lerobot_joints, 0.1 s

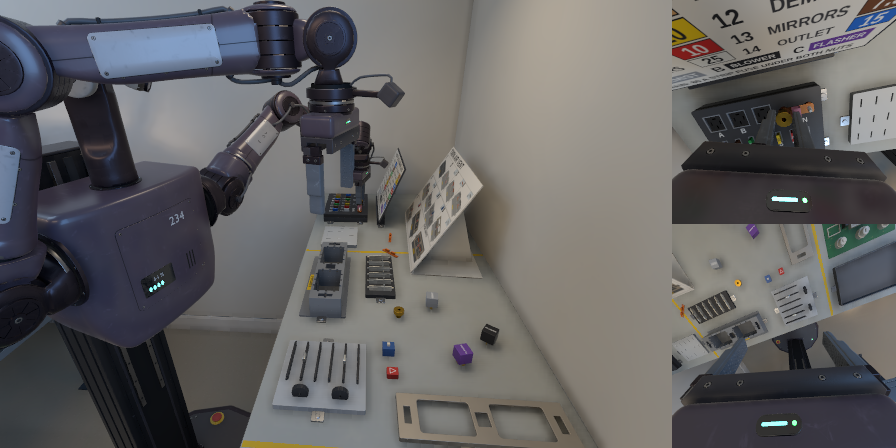R joints 166 -13 -139 70 -21 91 -159, 437 80 355, 0 0 -100, 0 -100 0, 110. L joints -12 125 -46 64 -44 55 77, 261 763 68, 0 0 -100, 0 -100 0, 23. Torso joints 623. Base. Camera 629 -380 536, -34 84 -43, 93 37 -2
{"right_j1.pos": 166.0, "right_j2.pos": -13.0, "right_j3.pos": -138.9, "right_j4.pos": 70.2, "right_j5.pos": -21.4, "right_j6.pos": 90.9, "right_j7.pos": -158.7, "right_grip.pos": 100, "left_j1.pos": -12.1, "left_j2.pos": 125.5, "left_j3.pos": -46.4, "left_j4.pos": 63.9, "left_j5.pos": -44.4, "left_j6.pos": 55.3, "left_j7.pos": 76.6, "left_grip.pos": 21, "t1.pos": 622.6, "forward.pos": 0.0, "left.pos": 0.0, "turn_left.pos": 0.0}

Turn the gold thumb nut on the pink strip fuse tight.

{"right_j1.pos": 166.0, "right_j2.pos": -13.0, "right_j3.pos": -138.9, "right_j4.pos": 70.2, "right_j5.pos": -21.4, "right_j6.pos": 90.8, "right_j7.pos": -158.7, "right_grip.pos": 100, "left_j1.pos": -13.6, "left_j2.pos": 128.0, "left_j3.pos": -50.4, "left_j4.pos": 66.2, "left_j5.pos": -34.5, "left_j6.pos": 57.5, "left_j7.pos": 57.4, "left_grip.pos": 0, "t1.pos": 622.7, "forward.pos": 0.1, "left.pos": 0.0, "turn_left.pos": 0.0}
